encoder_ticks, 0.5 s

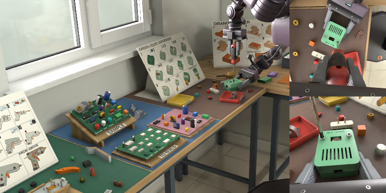R joints 61 46 -120 84 13 26 -125, 455 -69 758, 21 87 -45, 97 -23 0, 66. L joints 123 -5 -131 96 -43 29 -72, 441 -36 947, -1 1 -100, -99 -12 1, 31. Torso joints 743. Base. Camera -827 1508 1478, 75 -56 -36, -62 -78 -6
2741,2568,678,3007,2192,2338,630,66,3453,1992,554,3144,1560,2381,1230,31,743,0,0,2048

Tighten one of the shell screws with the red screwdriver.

2741,2567,678,3005,2192,2340,631,56,3459,1986,549,3156,1572,2370,530,22,742,0,0,2048
